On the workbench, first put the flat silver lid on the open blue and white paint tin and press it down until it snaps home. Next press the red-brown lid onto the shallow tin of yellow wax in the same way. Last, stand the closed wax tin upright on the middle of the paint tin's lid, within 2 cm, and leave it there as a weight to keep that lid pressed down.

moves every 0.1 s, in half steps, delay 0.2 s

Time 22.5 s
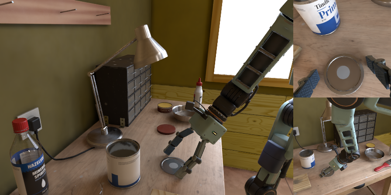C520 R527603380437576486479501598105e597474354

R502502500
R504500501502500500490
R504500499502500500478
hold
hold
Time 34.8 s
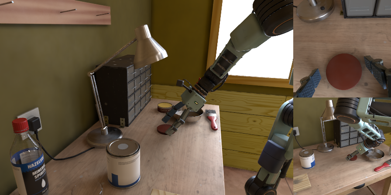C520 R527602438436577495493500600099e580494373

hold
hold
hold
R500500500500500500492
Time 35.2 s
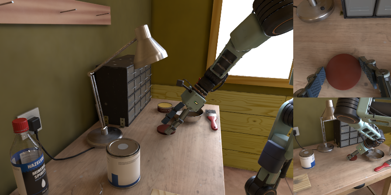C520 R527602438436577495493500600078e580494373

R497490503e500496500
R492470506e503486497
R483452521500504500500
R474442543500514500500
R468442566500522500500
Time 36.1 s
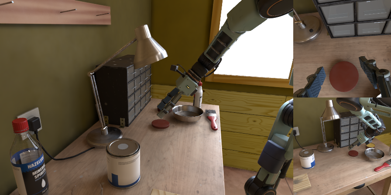C520 R520587452436577504506501600079e579484379

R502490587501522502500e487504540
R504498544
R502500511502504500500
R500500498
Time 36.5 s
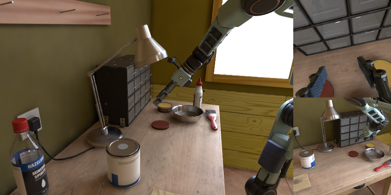C520 R519584472438577515524501597072e576483389

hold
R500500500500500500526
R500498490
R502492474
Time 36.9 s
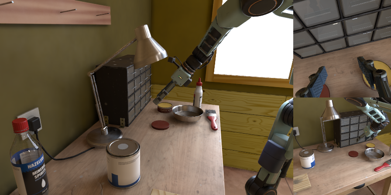C520 R519584474438577516526500597072e576483389

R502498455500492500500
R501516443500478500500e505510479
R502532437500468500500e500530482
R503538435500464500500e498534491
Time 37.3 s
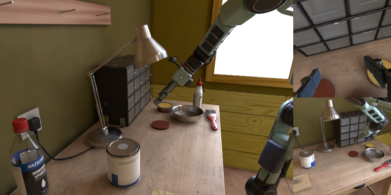C520 R520583468438577515524500597099e577481386

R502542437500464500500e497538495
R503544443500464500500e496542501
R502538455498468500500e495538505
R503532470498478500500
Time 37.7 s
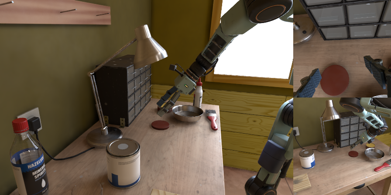C520 R520591455436577500499500600098e577488383

R502520482500488500500
R500508492500494500500
hold
hold
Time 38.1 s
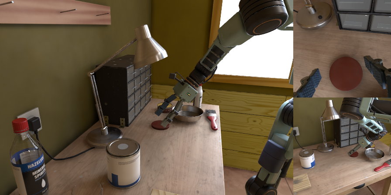C520 R521597447437577488482500598098e576495384

R503506507500502500500
R504514511
R504520509
R501520504
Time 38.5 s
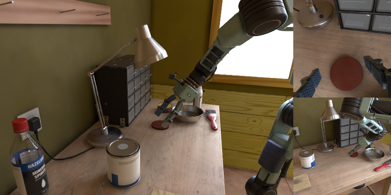C520 R521598447437577488481500598098e576495384

R500512500
hold
hold
R500500500500500500474
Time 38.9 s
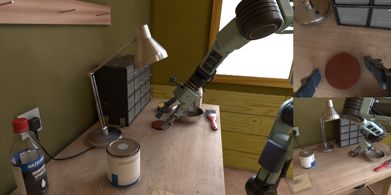C520 R521602449437577488481500598099e575498386

hold
hold
hold
hold
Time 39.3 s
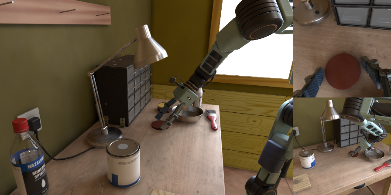C520 R521602449437577488481500598081e575498386

hold
R500496500
R500478502500500500490
R501454506500504500500e503474495
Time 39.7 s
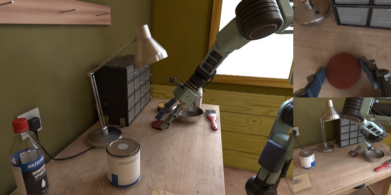C520 R521602449437577488481500598079e575498386

R501432523500514500500e507454489
R502422544500526500500e507442489
R503432568500534500500e503450505
R502454587500536500500e497466522
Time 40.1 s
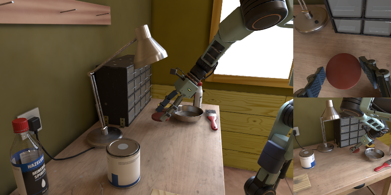C520 R521591452436577493488500599079e576492384

R504478599500536500500e492488535
R502492605500536500500e489494547
R504508606502538500500e489508549
R505516602502538500500e489516547
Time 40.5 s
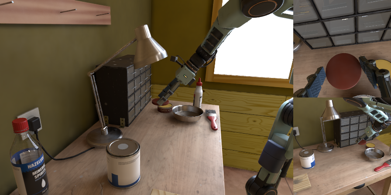C520 R522582471437577509515500599079e576484389

R504528597502536500500e490526545
R504534587502532500500e490532541
R505536567502528500500e493532529
R503530542502520500500
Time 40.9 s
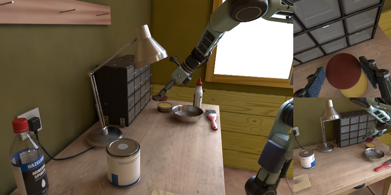C520 R522587493441577526541500591079e573487400

R500520518500510500500
hold
R500500498500500500500
R500500498
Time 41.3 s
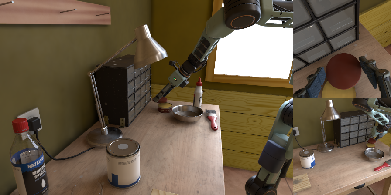C520 R523592502445577533552500586079e572491405

R500500498
R507502487
R515502473
R523502464
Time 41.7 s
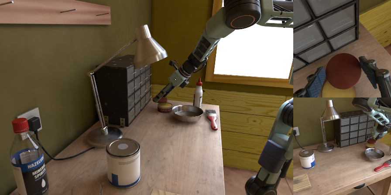C520 R523592501445577533551500586079e572491405

R524502460e505502460
R520502468
R514502476
R507506489
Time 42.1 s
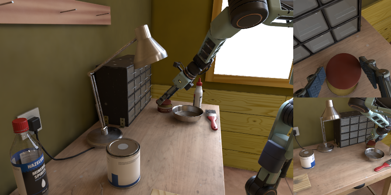C520 R528592493445577533551500586079e573491398

R503508497
R500508500
R500508500
R500508500
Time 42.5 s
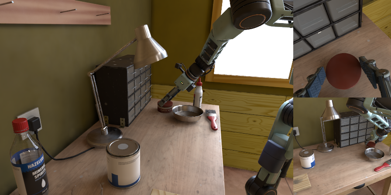C520 R529593491445577533551500586079e573491395

R500510500
hold
hold
hold
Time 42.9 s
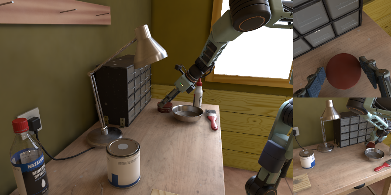C520 R529595491445577533551500586079e573493396

R500500500500500500511
hold
hold
hold
R500494500
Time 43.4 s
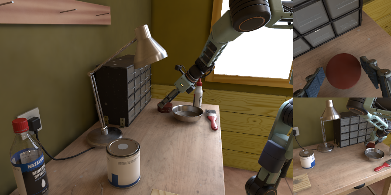C520 R529595491445577533551500586088e573493396

R502482500
R502478500
R500484500
hold
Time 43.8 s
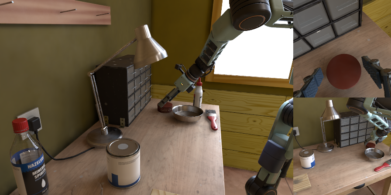C520 R529594491445577533551500586090e573491395

hold
hold
R500500500500500500460
R500500500500500500460
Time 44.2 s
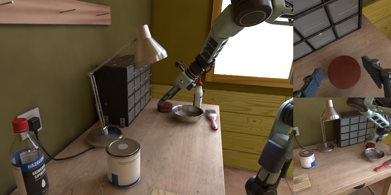C520 R529591491445577533551500586090e573490395

R500500500500500500460
R500500500500500500463
hold
hold
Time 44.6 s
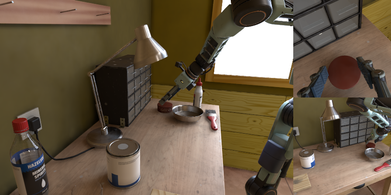C520 R529591491445577533551500586062e573490395

hold
hold
R500506500
R502518500
R502526499
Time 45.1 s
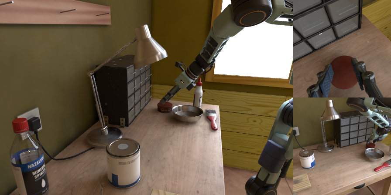C520 R529592491445577533551500586044e573490395

R502528499e499532494
R505538497
R505548495
R505552497
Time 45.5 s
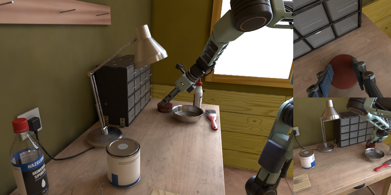C520 R529594491443575533551501586044e573493395

R505552497
hold
R505552497
hold
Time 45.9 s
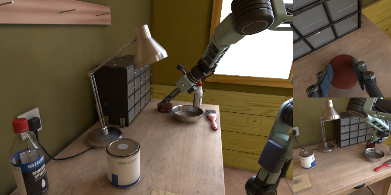C520 R529594491442574534552501586045e573495394

R505536497496500491505
R502504499
R502486500498500491540
R502480500499500496540
R500486500500500498540
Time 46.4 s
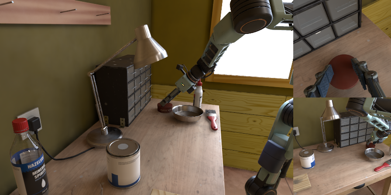C520 R529594491443575533552501586049e573493395

R500496502500500500532
hold
hold
R500508500
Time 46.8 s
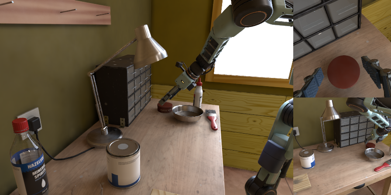C520 R529591491445576533551500586096e574490395

R498524500
R498534501e498530501
R496534501e495532503
R498526500e498526501
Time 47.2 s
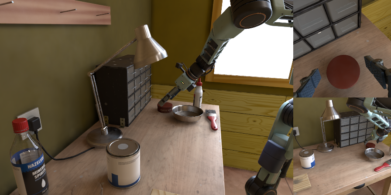C520 R529594491445576533551500586100e573492395

hold
hold
hold
hold
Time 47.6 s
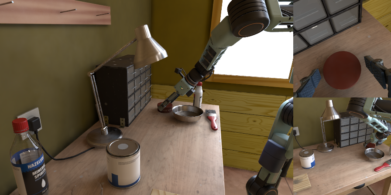C520 R529599491445576533551500586100e573497396

R500500500500500500468
hold
hold
hold
hold
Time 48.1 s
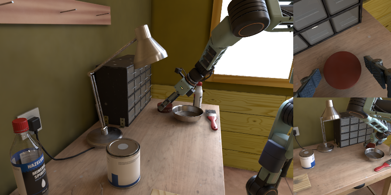C520 R529599491445576533551500586094e573497396

hold
hold
hold
R500490500
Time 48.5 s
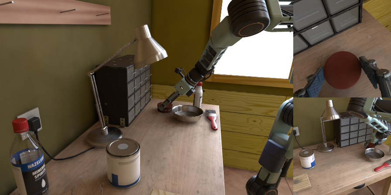C520 R529599491444576533551500586080e573497396

R499470498
R497442487500498500500
R499422471500492500500e511436472
R501414451500490500500e519430461
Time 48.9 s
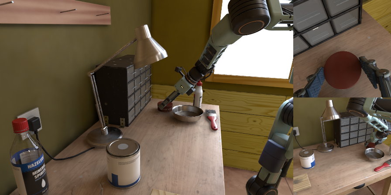C520 R529596491445576533551500586079e573494395

R503422435500490500500e526430449
R506432421500488500500e533436438
R510444412500488500500e538444433
R516454405500488500500e545448430
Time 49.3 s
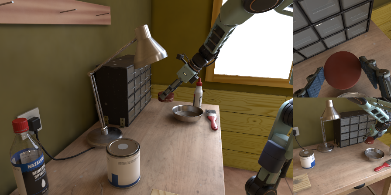C520 R529579482443576530546500589079e577479387

R518464404498488500500e547458429
R521470402498488500500
R521476400500488500500
R522480398500490500500
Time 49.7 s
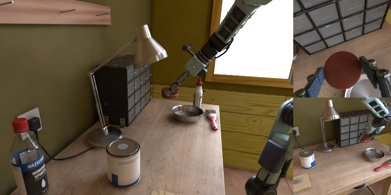C520 R533569462440576525538500592079e586468372

R520482398500490500500e569472434
R517486399500488500500
R513490398500488500500
R510492396498488500500
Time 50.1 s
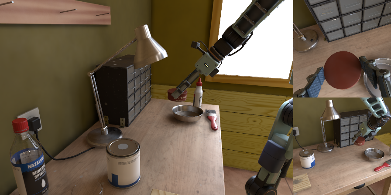C520 R538564440439576520531500595079e601461357

R504494396498488500500e571480459
R493496398500488500500
R482500399500488500500
R470502401500486500500
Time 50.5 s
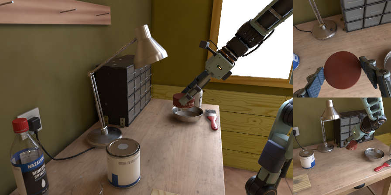C520 R540562417437577514522500597079e617455346

R456502406498486500500
R445504411498488500500
R435506419498490500500
R427508427500490502500e475510509
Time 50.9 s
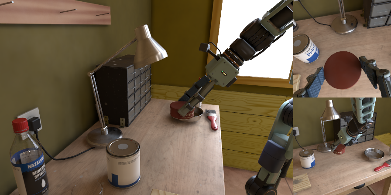C520 R534563396437577509513500599079e626452342

R418508436500490502500e464516512
R416510446500490500500e454514520
R414512453498490500500e446512529
R425512462498492501500e448514529
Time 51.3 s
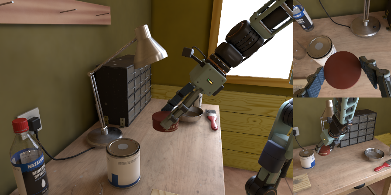C520 R518565380436577504506500600079e621453345

R446512475e462514520
R468508486500496502500e477512511
Re491508502
R498500500
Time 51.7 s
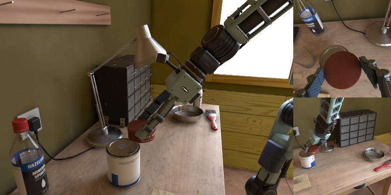C520 R503567371436577501501500600079e610455351

hold
hold
hold
R489502495
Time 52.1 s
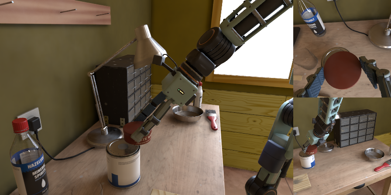C520 R501568370435576500500500600079e609456351

R474506490
R464510486500500498500e469504528
R465510484e468502532
R469506485
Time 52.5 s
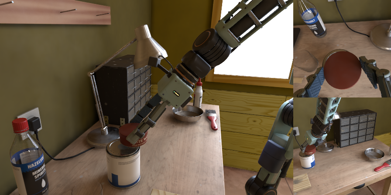C520 R497569369436577500500500600079e607457353

R478502491
R489504495
R497506497
R500510498
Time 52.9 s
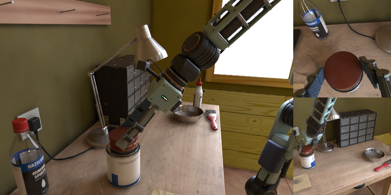C520 R491571366436577500500500600079e600457360

R500510498
R502510500
hold
hold
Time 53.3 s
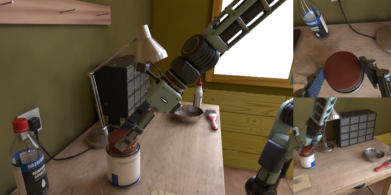C520 R491572366436576500500500600079e600459358

R502510500500500500519
hold
hold
hold
hold
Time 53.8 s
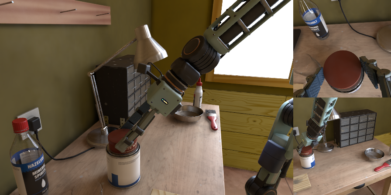C520 R492573366436576500500500600086e601461356

R500500500
R500498500
R502482500
R506466501
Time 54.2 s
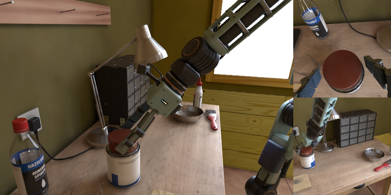C520 R491573366436576500500500600099e601461357

R525454500
R548452499500500498500
R563458496
R563468502
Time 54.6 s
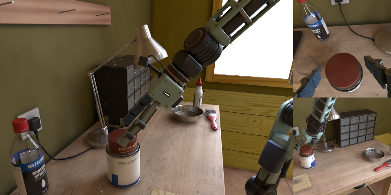C520 R493567367436576500500500600099e603454359

R553478500
R537484500
R520492501
R506498501
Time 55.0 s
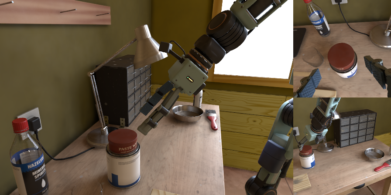C520 R506559366436577500500500600099e614446355

hold
hold
hold
hold
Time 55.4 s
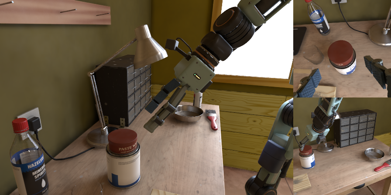C520 R509558366436577500500500600099e617445355

hold
hold
hold
hold
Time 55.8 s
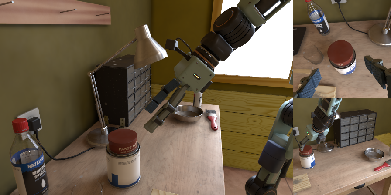C520 R509558366436577500500500600099e617445355

hold
hold
hold
hold
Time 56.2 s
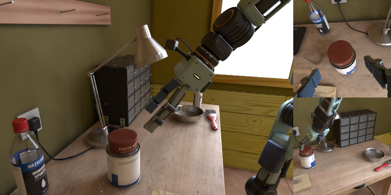C520 R509558366436577500500500600099e616445355

done
